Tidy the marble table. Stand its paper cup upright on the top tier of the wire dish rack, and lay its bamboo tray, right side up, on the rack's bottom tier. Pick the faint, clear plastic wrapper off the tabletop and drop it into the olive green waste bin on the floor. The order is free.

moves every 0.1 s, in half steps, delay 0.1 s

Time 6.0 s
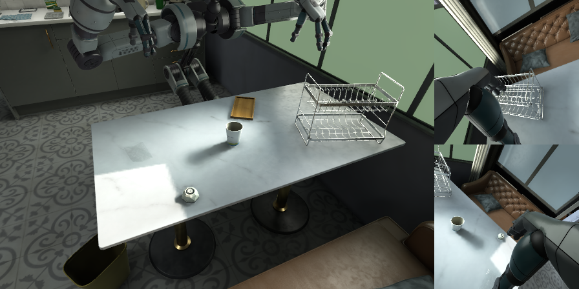C538 R435568475500600500561500421119t521486652i530630654m506630655e354596538 L598580527500600500438499579119t522514652i530370654m506370654e639565640

hold
R499508499t500503501i500497501m500496500
R497518494500502500500t500507501i500493501m500493500
R492542486500504500500t500510501i500490501m500490500
R488566479500506500500t500511500i500490500m500489500
R483588474500510500500t500510500i500490500m500489500
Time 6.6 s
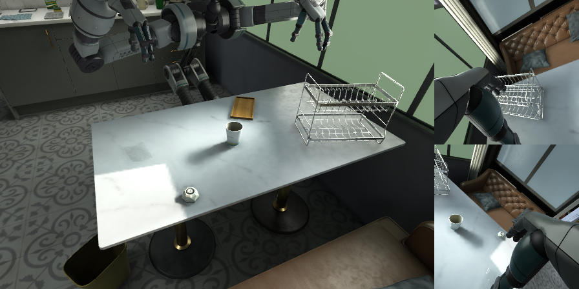C538 R434575473500600500560500420105t522495653i530620655m506621654e354600538 L598580527499600500438499579119t522514652i530370654m506370654e639565640

R482598470500510500500t500510500i500490500m500489500
R481604469500510500500t500510500i500490500m500489500
R481604469500510500500t500511500i500490500m500489500
R481604469500510500500t500512500i500489500m500489500
R481604469499510501500t500511500i500489500m500489500
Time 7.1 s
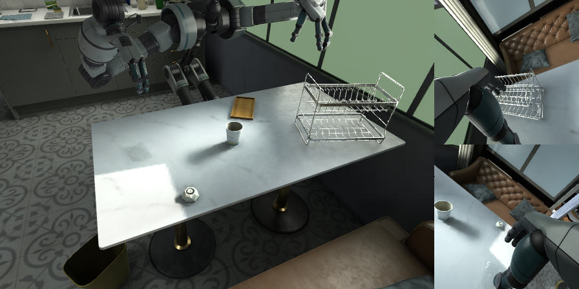C538 R429601465500600501552500414072t521511653i530604655m506604655e355622543 L598580527499600500438499579119t522514652i530370654m506370654e639565640

R482604470499510501500t500503500i500496500m500495500e499558537
R482604470499512501500t500502500i500496500m500496500e501556538
R481604469500512500500t500502500
R481604469500510500500t500499500i500499500m500499500
R482602470499510501500t500506499i500495499m500497499
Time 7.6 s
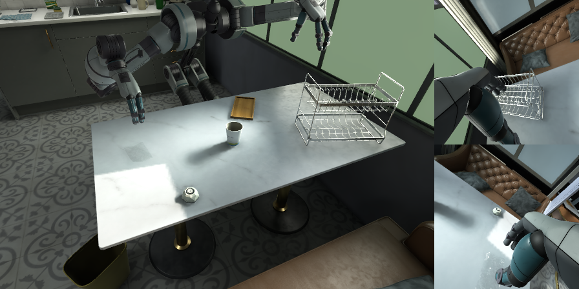C538 R424630457500600501543501410055t522519653i530595655m506595655e356639553 L598580527500600500438499579119t522514652i530370654m506370654e639565640

R486602474499508501500t500501500i500499500m499500500
R489596483500506500500t500504500i500498500m500499500
R494588491t500500501i500502500m500501500
R499568496497502500500
R501546499t500499500m500501500
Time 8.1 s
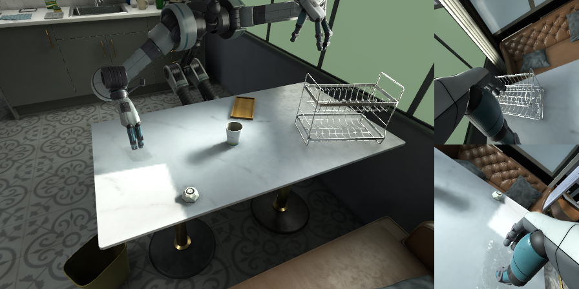C538 R421655452500600501538501407052t522522653i530593655m506594654e358651561 L598580527500600500438499579119t522514652i530370654m506370654e639565640

R500524500
hold
hold
hold
R500502500
R500508500
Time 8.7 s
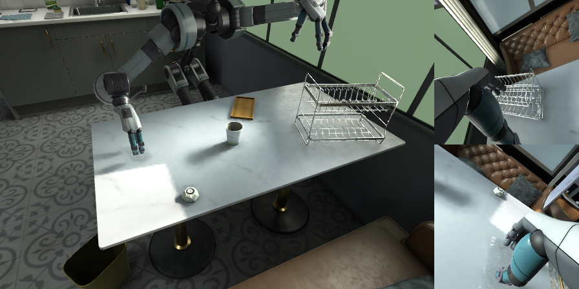C538 R421660452500600500537500407053t521521653i530594654m506595654e359654564 L598580527500600500438499579119t522514652i530370654m506370654e639565640

R500512500
R499512499
R499510499
R500510497
R501512499
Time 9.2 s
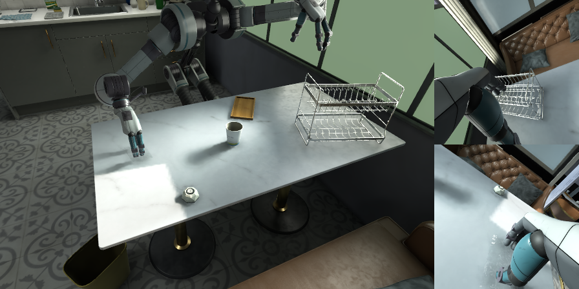C538 R421663452500600500537500407053t521521653i530594654m506595654e359655565 L598580527500600500438499579119t522514652i530370654m506370654e639565640

R500512500
R500510500
R500510500
R500510500
R500510500
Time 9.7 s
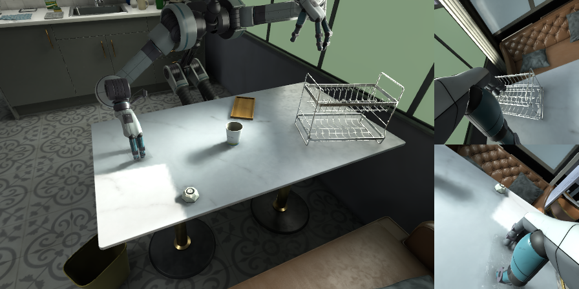C538 R421665451500600500537500407053t521521653i530594654m506595654e359656566 L598580527500600500438499579119t522514652i530370654m506370654e639565640

R500510500
R500500500
hold
hold
hold
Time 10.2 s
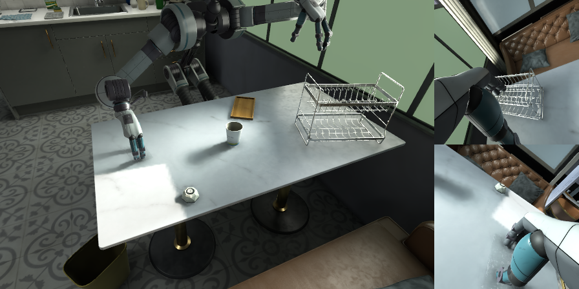C538 R421666451500600500537501407053t521521653i530594654m506595654e359656566 L598580526500600501438499579119t522514652i530370654m506370654e639565640

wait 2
R500506500
R500510500t500502500i500499500m500499500
Rt500505500i500495500m500495500
hold
Rt500505500m500495500
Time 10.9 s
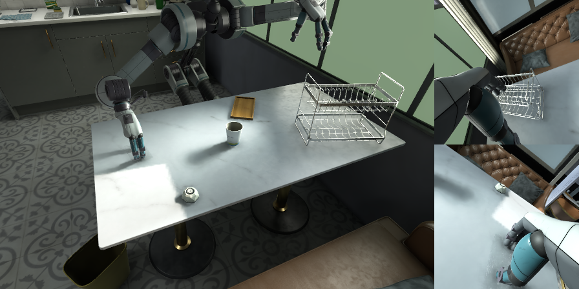C538 R421666452500600500537500407052t521522653i530594654m506593654e359656566 L598580527499600500438499579119t522514652i530370654m506370654e639565640

Rt500505500i500495500m500496500
Rt500505500m500496500
Rt500506500i500495500m500496500
Rt500506500i500495500m500496500
Rt500507499i500495500m500496500
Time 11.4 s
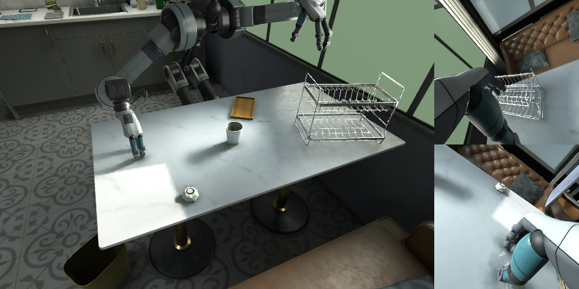C538 R421666452500600501537501407042t521523654i530587655m506585654e359656566 L598580527499600500438499579119t522514652i530370654m506370654e639565640

Rt500507499i500495500m500496500
Rt500507499i500495500m500496500
Rt500505500i500495500m500496500
Ri500494500m500496500
Rt500504500i500494499m500496500
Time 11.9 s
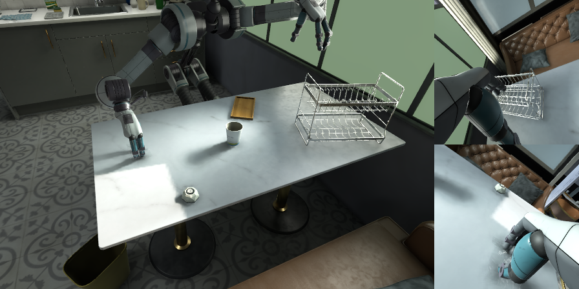C538 R421666451500600500537500407029t521531653i530581655m506579654e359656566 L598580527499600500438499579119t522514652i530370654m506370654e639565640

Rt500505500i500494500m500496500
Ri500494500m500495500
Rt500505500m500495500
Rt500505500i500494500m500495500
Rt500505500i500493499m500495500
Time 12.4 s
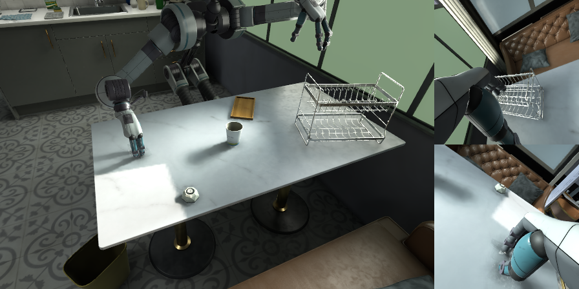C538 R421666451500600500537500407018t521535653i530575655m506573654e359656566 L598580527499600500438499579119t522514652i530370654m506370654e639565640

Rt500506500i500493499m500495500
Rt500507500i500494500m500495500
Rt500507499i500495500m500495500
Rt500509499i500495500m500495500
Rt500510499i500495499m500495500
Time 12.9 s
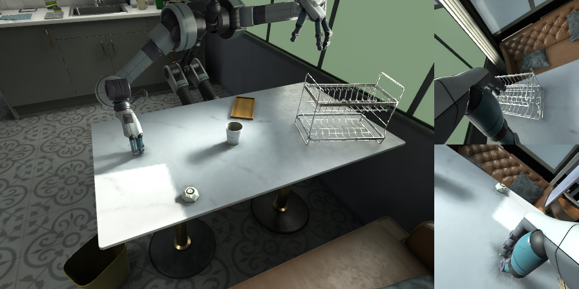C538 R421666452500600501537501407005t521539654i530565655m506564655e359656566 L598580527499600500438499579119t522514652i530370654m506370654e639565640

hold
Rt500509499
Rt501510499
hold
Rt501510499
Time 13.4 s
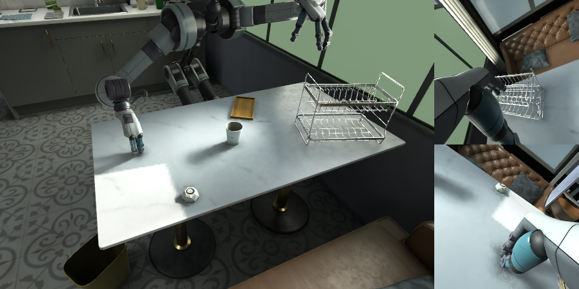C538 R421666452499600501537501407000t521545655i530563655m506561655e359656566 L598580527499600500438499579119t522514652i530370654m506370654e639565640

Rt501512497i500494498m500498499
Rt502523492i499486495m501494497
Rt504534485i499478490m501490494
Rt504537484i498476489m501490494
hold
Rt505537484
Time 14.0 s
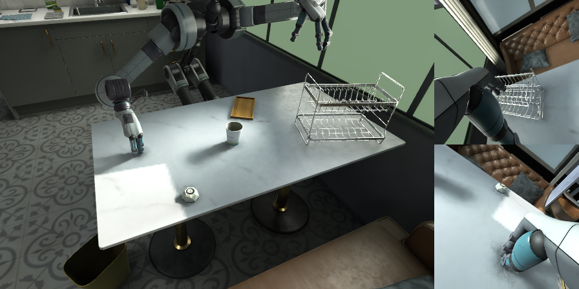C538 R421666452500600501537501407000t520547655i529563655m505560654e359656566 L598580527499600500438499579119t522514652i530370654m506370654e639565640

hold
R500512497
R500510497
R500504497
R500494497
R500482497
R500466500
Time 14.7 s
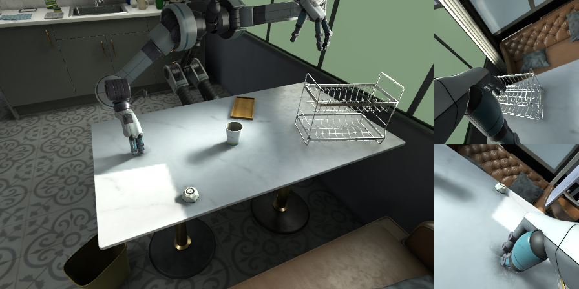C538 R421666451499600501537501407000t521547654i531562655m506559654e359656566 L598580527500600500438499579119t522514652i530370654m506370654e639565640

R499448501
R497434497
R487432490
R479438484
R479456484
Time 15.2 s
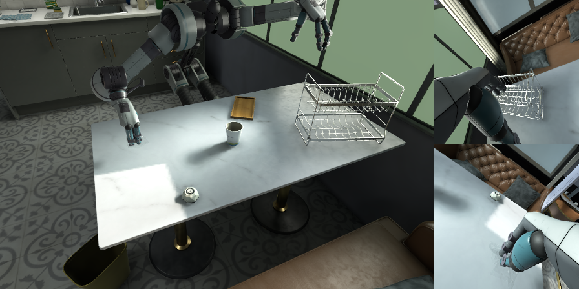C538 R420651450500600500537500407000t521547654i531562655m506559654e358650561 L598580527499600500438499579119t522514652i530370654m506370654e639565640

R486472488
hold
R499498499
hold
hold
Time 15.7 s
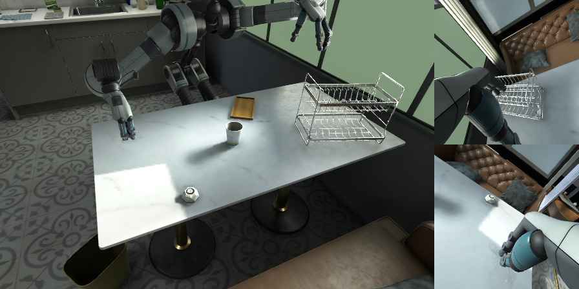C538 R416645448500600500537500407000t521547654i531562655m506559654e357646557 L598580527500600500438499579119t522514652i530370654m506370654e639565640

R490498493
R478494483
R458490468
R441486454
R426482444503500500500
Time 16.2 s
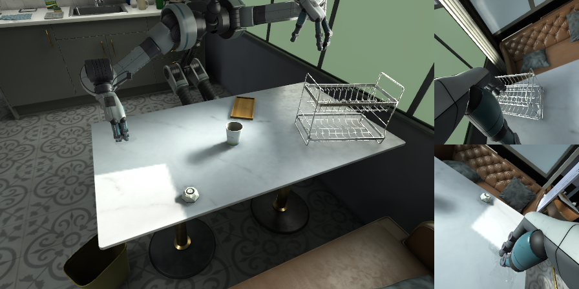C538 R410643443500600501537501407000t521547654i531562655m506559654e357644556 L598580527499600500438499579119t522514652i530370654m506370654e639565640

R418484438
R413490434
R413496434
R413502434
R415508432500500500500
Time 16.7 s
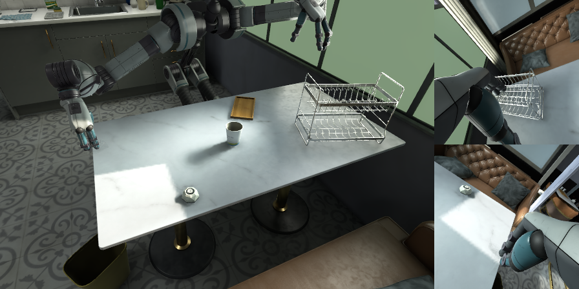C538 R390640428500600503538502407000t521547654i531562655m506559654e356634549 L598580527500600500438499579119t522514652i530370654m506370654e639565640

R415514432
R416520434500502503500
R420536438500502503500
R429552444
R441572454
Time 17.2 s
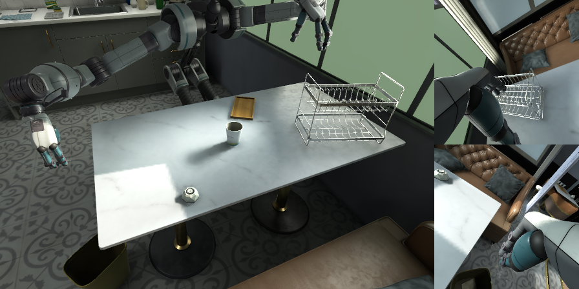C538 R368645411500600505538504407000t521547654i531562655m506559654e357619539 L598580527500600500438499579119t522514652i530370654m506370654e639565640

R455586465499500501500
R473598478
R490604487501502501500
R500610494
R503606497
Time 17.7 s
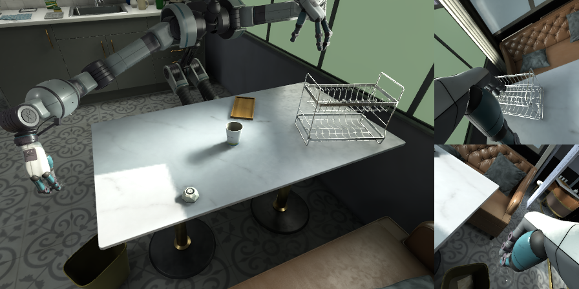C538 R357671403501600506537505407000t521547654i531562655m506559654e364620533 L598580527500600500438499579119t522514652i530370654m506370654e639565640

R503606500
R501604501
R500604500501500501500
R501604499
R501596499
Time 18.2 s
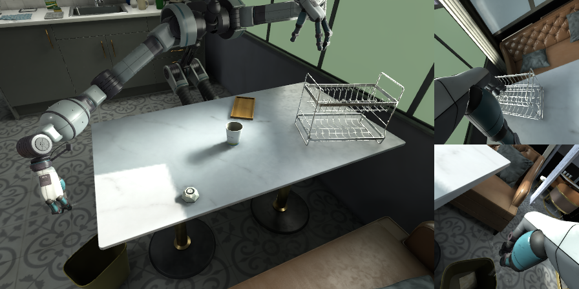C538 R357696403500600507537506407000t521547654i531562655m506559654e372631530 L598580527500600500438499578119t522514652i530370654m506370654e639565640

R501586499
R501560499
R501536501501500501500
R499514499
R500504500
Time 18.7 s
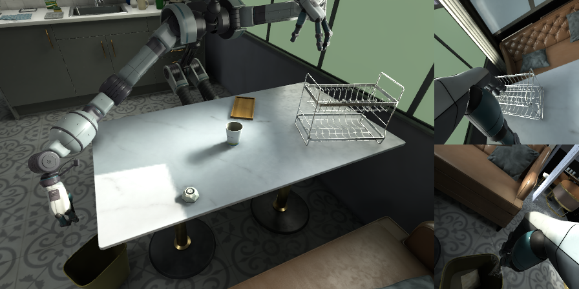C538 R358716403500600508537507407000t521547654i531562655m506559654e383634524 L598580527500600500438499578119t522514652i530370654m506370654e639565640

R500500500
hold
Rt504536485i497478490
Rt503523490i498489495m501500498
Rt501499497i499511501m500518501
Rt500481499i499522500m500524502
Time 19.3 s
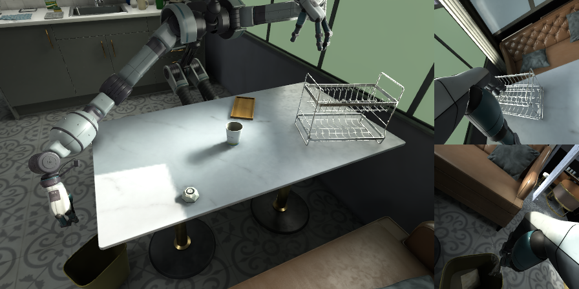C538 R358716403500600507537507407000t521547654i530563655m506560654e384634523 L598580527499600500438499579119t522514652i530370654m506370654e639565640

Rt501477500i499522500m500520501
Rt500481501i500518499m500515500
Rt500493500i500508499m500507499
Rt500499500i500502500m500504500
hold
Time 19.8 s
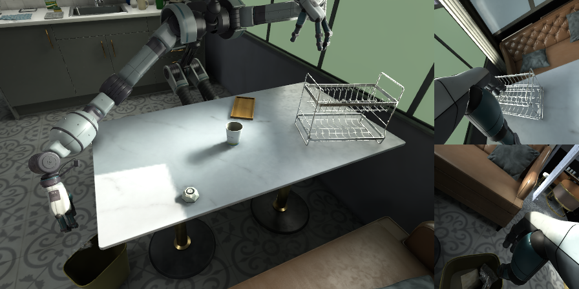C538 R358716403500600507537507407040t521527653i530588654m506587654e384634523 L598580527500600500438499579119t522514652i530370654m506370654e639565640

hold
hold
hold
hold
hold
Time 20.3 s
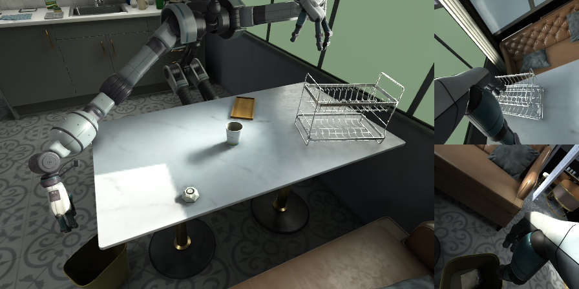C538 R358716403500600507537507407040t521527653i530588655m506588654e384634523 L598580527500600500438499579119t522514652i530370654m506370654e639565640

hold
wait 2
R500488500500498500500i500501500m500501500 L493508501497498503500
R500472500499494499500t500496500i500505500m500505500 L484520504493496504500
R500442500499490499500t500493500i500508500m500508500 L470540509486492505500
R501418501499486499500t500490500i500510500m500510500 L455558513479490510500
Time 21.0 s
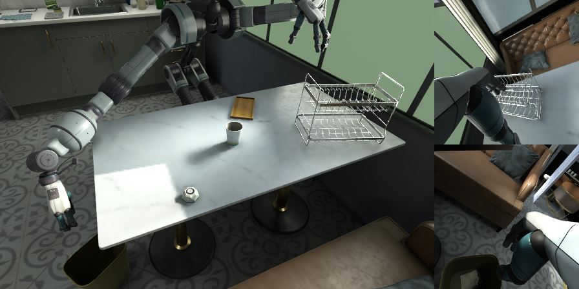C538 R358712403500600507540506408045t521525653i530591655m506591655e382634524 L596583527498600497436501577119t522514652i530370654m506370654e639567641

R499398501497484500500t500489500i500511500m500511500 L443572516474488514500e514556520
R501390501497482500500t500488500i500511500m500511500 L439580517473486515500e512560519
R500386500499482499500t500488500i500511500m500511500e472452500 L435584519473486515500e510564516
R500388500500482497500t500488500i500511500m500511500 L433586517471486517500e504572507
R500386500499480499500t500489500i500511500m500511500 L435584516471484517500e501572501
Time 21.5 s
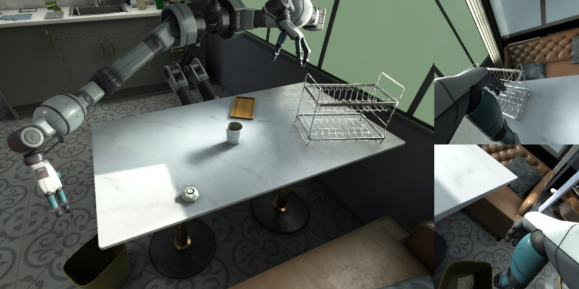C538 R358684403499600505554505416080t521508653i530608655m506608655e373626527 L579603530488595472427511567119t522514652i530370654m506370654e643582645

R503388503499480499500 L435588516471484517500e497578494
R513390507499480499500 L435586516473486515500e492584489
R528394512499478499500 L435586516473486515500e485590484
R551408518499476499500 L433586517471484517500e478596480
R573426527499474499500 L432588516471484517500e471602475
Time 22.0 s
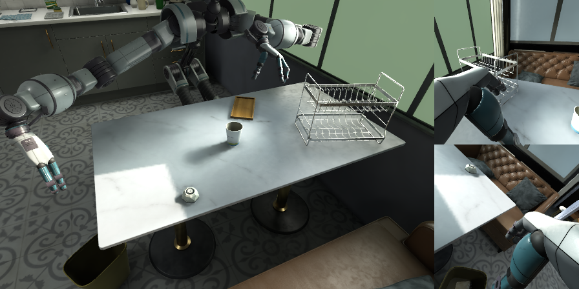C538 R362655404499600502569502428098t521499653i530617655m506617655e370614526 L561625534481582446416515552119t522514652i530370654m506370654e641603644

R589450534499476499500e486526520 L435588516471486514500e465608475
R597472537500478497500 L436586517471486514500e459612481
R597490537500480497500 L444584526471484517500e456610495
R587494533500484497500 L456578532471484517500e457604511
R565500527500490497500 L465572539471484514500e461596523
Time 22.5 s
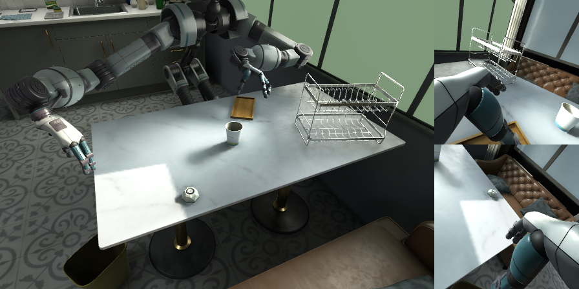C538 R386644413498600500583501444098t521499653i530617655m506617655e366619531 L545647539481561423407514535119t522514652i530370654m506370654e632632639

R541502516500494497500 L474566539473486512500e464586532
R520502506 L483548531480490511500e471570536
L491532520487494507500e478554532
L496514510494496503500e487528518
Le494510506
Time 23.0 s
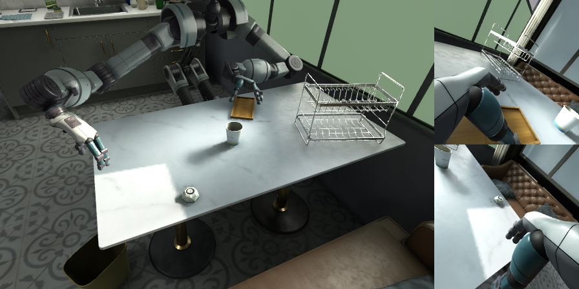C538 R393644416499600500585501447098t521499653i530617655m506617655e366623532 L539660546484544412403511523119t522514652i530370654m506370654e623653647

L500500500
L500502500500500500500
hold
hold
L500504497
L499510496e494512506
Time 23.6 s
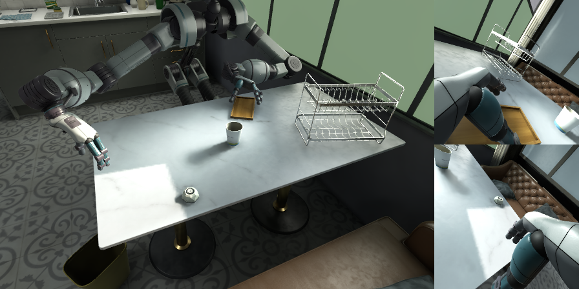C538 R393644416500600500585500447098t521499653i530617655m506617655e366623532 L539660547484544412403511523119t522514652i530370654m506370654e622654648

L497512497e490518510
L497510497e490520513
R500500500 L500510497e488522514
L501512499e488522517
L500512500e488522520
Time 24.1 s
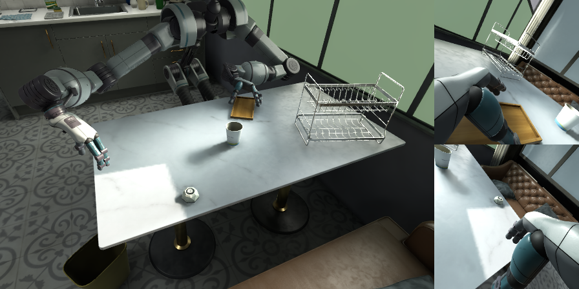C538 R393644416500600500585500447098t521499653i530617655m506617655e366623532 L539662546484544412403511523119t522514652i530370654m506370654e620659650

L500510500e487522521
L500510500e487522521
L500510500e487522521
L500510500e487522521
L501512501e487520521
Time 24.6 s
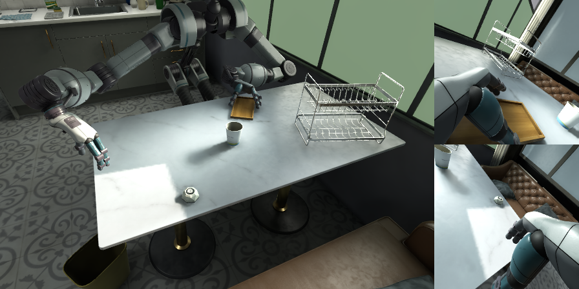C538 R393644416500600500585500447098t521499653i530617655m506617655e366623532 L539665545484544412403511523119t522514652i530370654m506370654e617665656

L501512501e487520521
L500510500e488516517
L500512500
L500500500500500500500
Lt496500500
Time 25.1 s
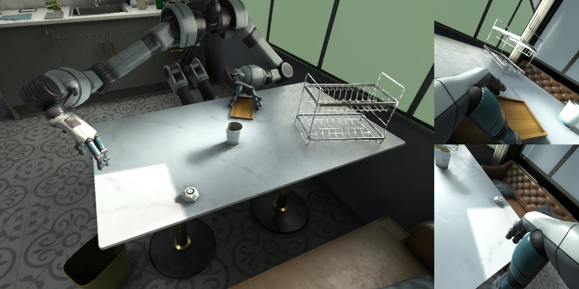C538 R393644416500600500585500447098t521499653i530617655m506617655e366623532 L539667546484544412403511523119t524514652i530370654m506370654e614669660

hold
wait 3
Lt497496501
Lt498491501i500503501m500504500
Lt499488501i500507501m500507500
Lt499487501i500510501m500510500
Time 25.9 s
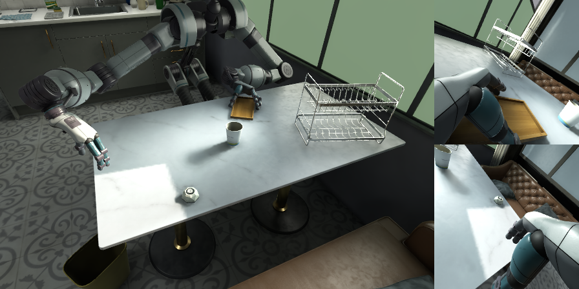C538 R393644416500600500585500447098t521499653i530617655m506617655e366623532 L539667546483544412403510523119t523512652i530371654m506371654e614669660

Lt499501500i500510500m500511500
Li500510499m500500501
Li500510500
Lt498491501i500499500m500501500
Lt498485502i500499501m500505500
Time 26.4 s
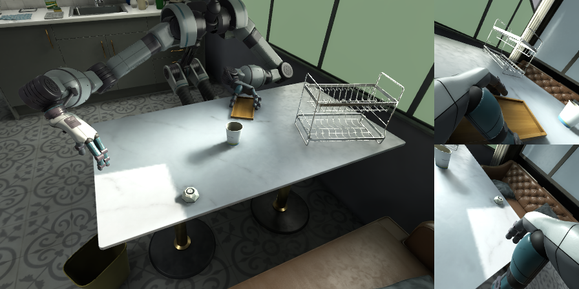C538 R393644416500600500585500447098t521499653i530617655m506617655e366623532 L539667546484544412403510523107t523509653i530388654m506375655e614669660

Lt499480502i500503501m500507500
Lm500509500
Lt499485501m500510500
Lt498487501i500502500m500513500
Li500502500m500513501
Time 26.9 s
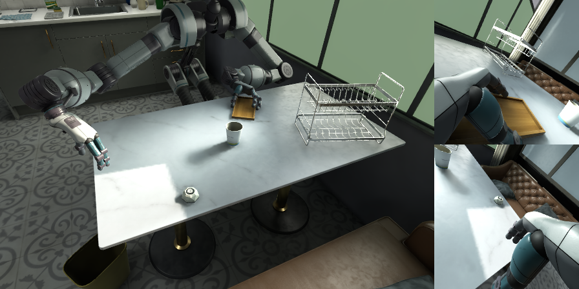C538 R393644416500600500585500447098t521499653i530617655m506617655e366623532 L539667546484544412403510523099t523501654i530391656m506373654e614669660

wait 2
L501492499
L503480497
L507464490501506499500e520476489
L516450482503518497500e547448497
L524452476504528496500e565426515
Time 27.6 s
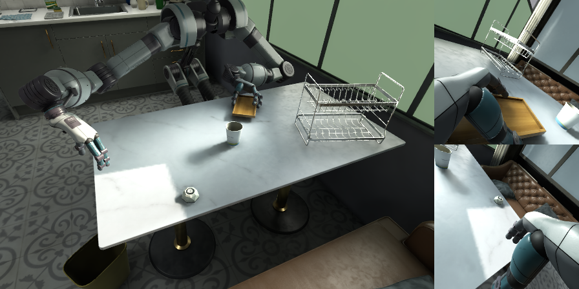C538 R393644416500600500585500447098t521499653i530617655m506617655e366623532 L540662544481545413404511526098t522501654i530393656m505373654e616667659

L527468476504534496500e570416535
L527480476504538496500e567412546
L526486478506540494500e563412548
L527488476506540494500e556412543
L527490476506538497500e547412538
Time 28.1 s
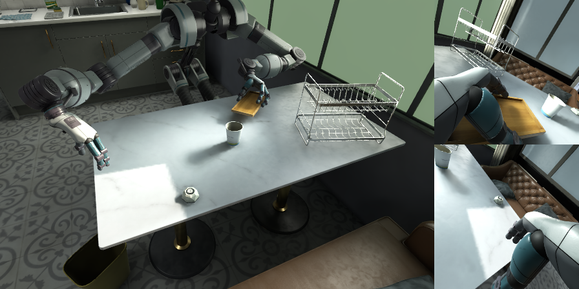C538 R393645416500600500585500447098t521499653i530617655m506617655e366623532 L545656538457550425418513556098t522501654i530393656m505373654e632646666

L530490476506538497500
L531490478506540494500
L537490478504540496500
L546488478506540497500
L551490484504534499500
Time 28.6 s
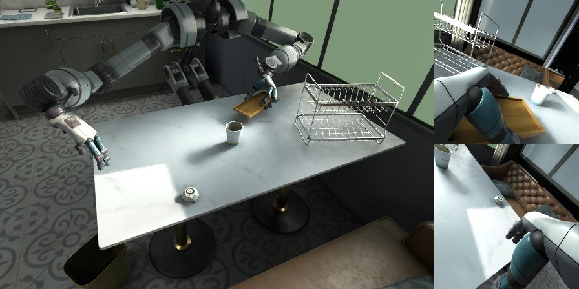C538 R393644416500600500585500447098t521499653i530617655m506617655e366623532 L552654533437554444441512579098t522501654i530393656m505373654e642624673

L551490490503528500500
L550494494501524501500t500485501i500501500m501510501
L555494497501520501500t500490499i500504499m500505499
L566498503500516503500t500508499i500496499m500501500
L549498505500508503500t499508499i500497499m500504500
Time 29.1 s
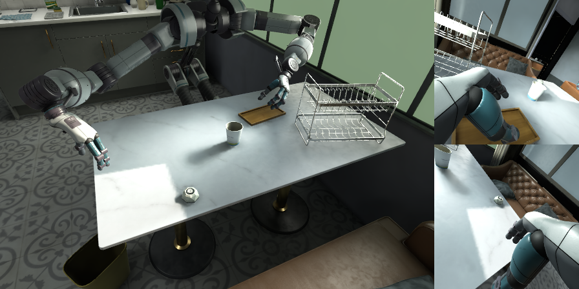C538 R393644416499600500585500447098t521499653i530617655m506617655e366623532 L565652531425555463463511592075t522486655i530395655m506386655e647599674

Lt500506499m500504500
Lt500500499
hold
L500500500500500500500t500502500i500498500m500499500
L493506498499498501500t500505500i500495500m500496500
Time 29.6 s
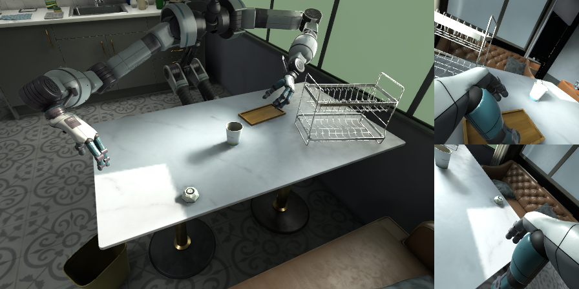C538 R393645416500600500585500447098t521499653i530617655m506617655e366623532 L571651532423554466466510593081t522492653i530392655m506391654e648590674

L486514497499494504500t500508500i500492500m500492500
L479524495496492507500t500510500i500490500m500490500
L476526495494490508500t500511500i500490500m500489500
L476528495496488510500t500511500i500493501m500489500e483604517
L476526495496488510500t500510499i500491499m500490500e480594514
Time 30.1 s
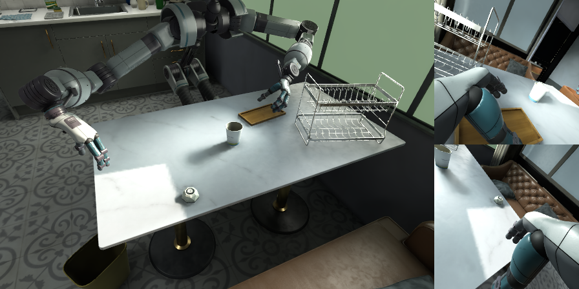C538 R393645416500600500585500447098t521499653i530617655m506617655e366623532 L566656531423549460460511591108t521506653i530378655m506378655e646607677

L476524495496490507500
L483518497497492506500
L492508497
hold
hold
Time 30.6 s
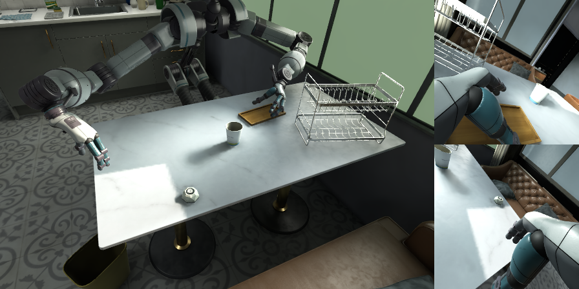C538 R393644416500600500585500447098t521499653i530617655m506617655e366623532 L562660529423544454453511588119t521514652i530371654m506370655e642625679

hold
L500502500
L500506500
L500510500
L499512501
L497512500
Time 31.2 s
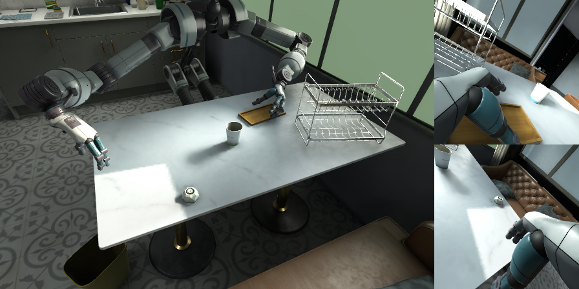C538 R393644416500600500585500447098t521499653i530617655m506617655e366623532 L562661529423544454453511588119t521514652i530371654m506370655e642626679

L499510499
L500510500
L500510500
L500510500
L500510500
